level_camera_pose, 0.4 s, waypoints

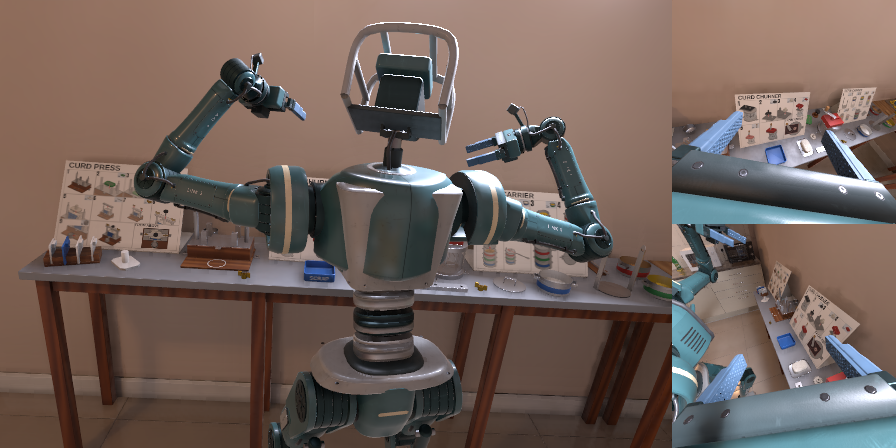R 392 236 1246, -87 42 25, 22 -12 97, 110. L -130 162 1232, 40 46 80, 90 -5 -42, 110. Base. Camera 690, 3 35 94, 100 -8 0
R598559562413542525522488597110 L467541558540546580590495458110 B500500500

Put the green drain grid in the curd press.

B509430478
